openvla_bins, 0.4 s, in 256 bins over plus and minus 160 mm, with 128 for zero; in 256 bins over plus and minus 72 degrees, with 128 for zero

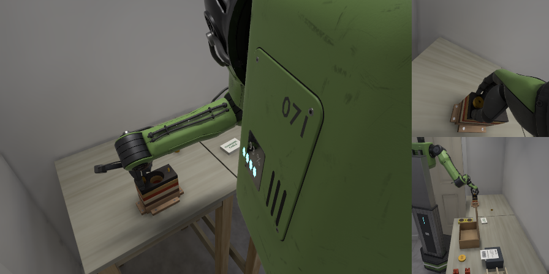R -192 126 749, 3 79 61, -23 -59 77, 36, tips 15 21 124, 24 72 126, 6 72 125, -10 40 65. Base. Camera 686, -2 -78 -62

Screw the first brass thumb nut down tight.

128 129 128 128 73 87 96 128 128 128 128 128 128 128 128 128 128 128 128 128 128 128
